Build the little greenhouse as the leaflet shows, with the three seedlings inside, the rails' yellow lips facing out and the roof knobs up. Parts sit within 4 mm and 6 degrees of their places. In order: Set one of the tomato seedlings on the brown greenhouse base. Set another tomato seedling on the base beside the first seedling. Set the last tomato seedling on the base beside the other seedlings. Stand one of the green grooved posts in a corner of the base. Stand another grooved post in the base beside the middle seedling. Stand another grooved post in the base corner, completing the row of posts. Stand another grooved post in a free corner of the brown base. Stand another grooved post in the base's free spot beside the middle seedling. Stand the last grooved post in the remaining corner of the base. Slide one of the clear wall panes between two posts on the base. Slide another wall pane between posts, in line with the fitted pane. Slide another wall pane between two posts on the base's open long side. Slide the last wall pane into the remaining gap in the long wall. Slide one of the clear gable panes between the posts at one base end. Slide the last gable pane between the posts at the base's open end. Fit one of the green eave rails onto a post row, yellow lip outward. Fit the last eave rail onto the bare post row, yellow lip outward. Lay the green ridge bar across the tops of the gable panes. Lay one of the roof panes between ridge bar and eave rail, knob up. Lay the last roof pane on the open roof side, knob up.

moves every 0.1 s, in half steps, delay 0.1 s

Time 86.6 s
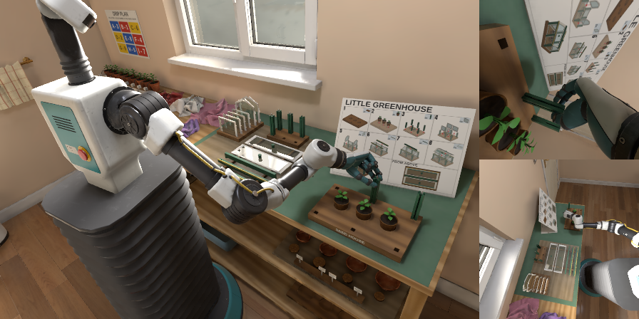C535 R589668438564555447562503578020t514529624i523564625m506563626r490543556l478542551e484632392

Rr500499504l501498506
R497490501l500500503
R497468501r500500502l500500503
R495444504500498500500l500500502
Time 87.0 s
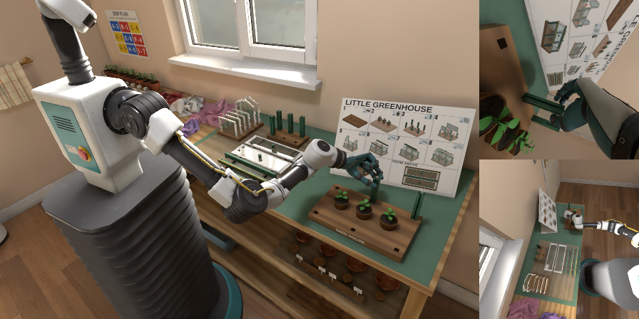C535 R589667438564555447562503578029t515525624i523568625m506569626r490541561l478540556e485631391

R479442527499490502500r500500502
R461454554501480503500r500500502
R447474573500474504500r500500502l501500501
R441490583500470504500r500500502
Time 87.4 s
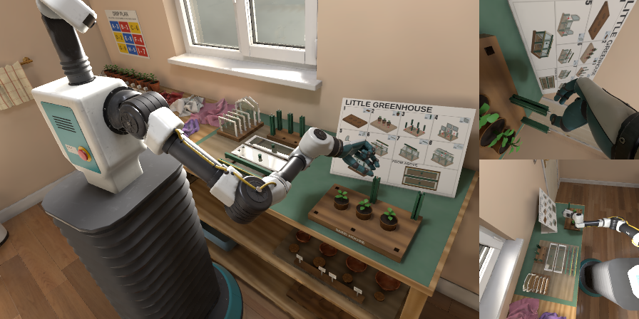C535 R584657446569556453554504584029t515525624i523568625m506569626r490541564l478540558e486627388

R437498590501468505500
R437500590501468505500r500499501l500499501
R438498589500468504500r500499501
R437498590501466505500
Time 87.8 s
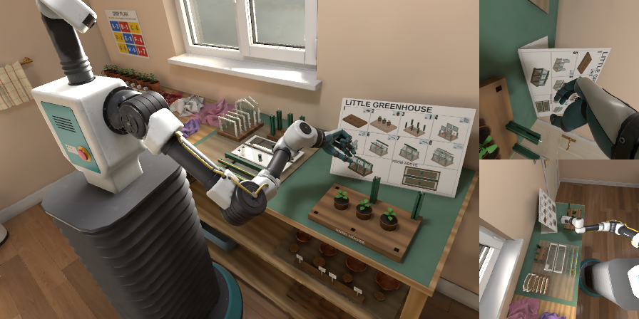C535 R573657463575558468536505593029t515525624i523568625m506569626r490541565l479539559e483634392

R439498587501466505500
R438498589501466505500
R437498590501468505500
R439498590501468505500
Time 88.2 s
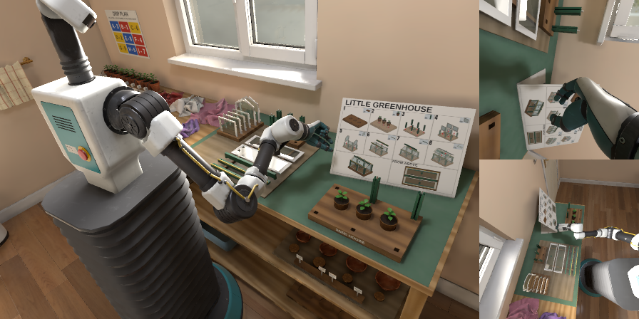C535 R558658485578561490508506599029t515525624i523568625m506569626r490540566l478539560e474645406

R441498588501468505500
R440498590501466505500
R441500588500466504500
R441500588501466505500
